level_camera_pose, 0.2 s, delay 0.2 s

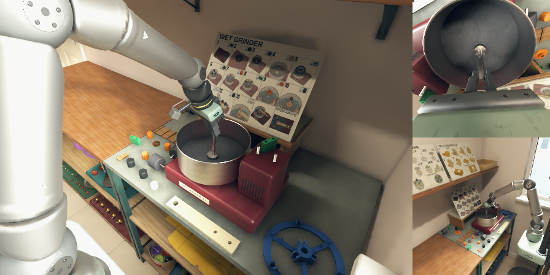R 24 443 626, 28 94 20, -59 0 81, 15. Base. Camera 1494, 0 60 80, 100 0 0
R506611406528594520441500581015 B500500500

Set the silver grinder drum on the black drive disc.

R506610406528594520441500581000
